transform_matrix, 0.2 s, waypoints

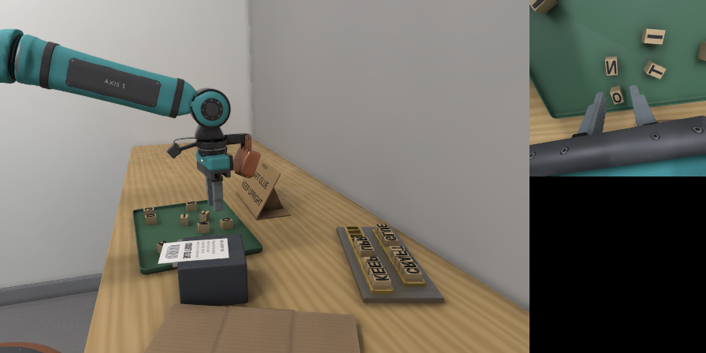R 646 -117 891, 0 0 -100, 2 100 0, 35. Base. Camera 376 -931 1191, 43 86 -27, 89 -45 -2
matrix: -1.000 0.024 0.002 0.646 0.024 1.000 -0.004 -0.117 -0.002 -0.004 -1.000 0.891; gripper: 0.035
base: 0.000 0.000 0.000

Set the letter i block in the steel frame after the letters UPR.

matrix: -0.975 0.223 0.001 0.606 0.223 0.975 0.000 -0.070 -0.001 0.000 -1.000 0.882
